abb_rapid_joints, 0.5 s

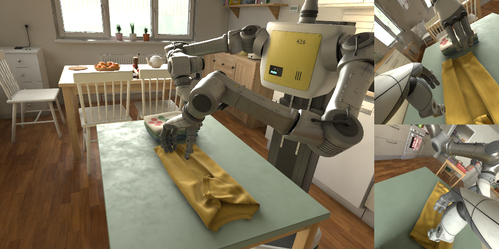R joints 51 60 -58 127 79 -53 -7, 525 -109 113, 1 4 -100, 18 98 4, 50, tips 13 18 134, 25 84 136, 7 84 136, -11 85 131. L joints 55 27 -40 89 73 -78 -25, 677 26 103, 0 4 -100, -16 99 4, 50, tips 13 -18 134, 25 -84 136, 7 -84 136, -11 -85 131. Torso joints 694. Camera 1066 560 489, -56 -72 -41, -80 59 5
T_ROB_R: MoveAbsJ [51.4,59.6,-57.8,127.0,78.6,-53.4,-7.0], vmax, fine, tool0;
T_ROB_R: g_MoveTo 50.2;
T_ROB_R: Set_thumb [13.2,17.7,134.3];
T_ROB_R: Set_index [24.7,83.9,135.5];
T_ROB_R: Set_middle [6.8,84.3,135.6];
T_ROB_R: Set_ring [-11.4,84.5,131.1];
T_ROB_L: MoveAbsJ [54.6,27.1,-40.2,89.3,72.6,-77.9,-25.1], vmax, fine, tool0;
T_ROB_L: g_MoveTo 49.8;
T_ROB_L: Set_thumb [13.2,-17.7,134.2];
T_ROB_L: Set_index [25.1,-83.7,135.5];
T_ROB_L: Set_middle [6.9,-83.9,135.7];
T_ROB_L: Set_ring [-11.4,-84.8,131.4];
Set_torso [694.3];

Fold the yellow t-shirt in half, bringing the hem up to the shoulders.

T_ROB_R: MoveAbsJ [48.9,58.0,-59.4,125.5,74.9,-52.0,-7.2], vmax, fine, tool0;
T_ROB_R: g_MoveTo 50.3;
T_ROB_R: Set_thumb [13.2,17.2,134.3];
T_ROB_R: Set_index [24.7,84.3,135.5];
T_ROB_R: Set_middle [6.8,84.4,135.5];
T_ROB_R: Set_ring [-11.4,84.9,131.1];
T_ROB_L: MoveAbsJ [58.0,20.2,-43.1,82.6,75.2,-77.7,-32.9], vmax, fine, tool0;
T_ROB_L: g_MoveTo 50.9;
T_ROB_L: Set_thumb [13.4,-18.0,134.3];
T_ROB_L: Set_index [25.0,-84.7,135.5];
T_ROB_L: Set_middle [6.9,-84.8,135.7];
T_ROB_L: Set_ring [-11.4,-85.2,131.4];
